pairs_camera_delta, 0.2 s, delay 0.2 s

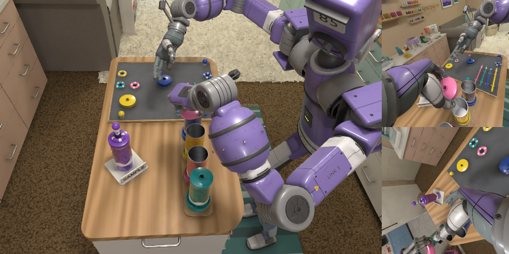R -86 -195 936, 5 83 -55, -55 48 68, 85, tips 15 -3 125, 24 97 125, 6 96 126, -10 40 66. L -3 -56 824, 11 40 91, 83 47 -31, 57, tips 15 -9 124, 24 -81 126, 6 -82 125, -10 -43 56. Base. Camera 849, 5 -64 -76

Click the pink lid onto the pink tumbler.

R: position x=-12 y=+18 z=+26 rotation rx=+13.1 ry=-12.2 rz=-0.8 grip=+1 thumb thumb_x=+0 thumb_y=-1 thumb_z=+0 index index_x=+0 index_y=+0 index_z=+0 middle middle_x=+0 middle_y=+0 middle_z=+0 ring ring_x=+0 ring_y=+0 ring_z=+0 | L: position x=+18 y=+83 z=-7 rotation rx=-13.2 ry=-4.9 rz=+6.2 grip=-15 thumb thumb_x=+2 thumb_y=-23 thumb_z=-3 index index_x=-1 index_y=+12 index_z=-1 middle middle_x=+0 middle_y=+11 middle_z=-2 ring ring_x=+0 ring_y=+0 ring_z=+0 | base forward=+0 left=+0 turn_left=+0.0
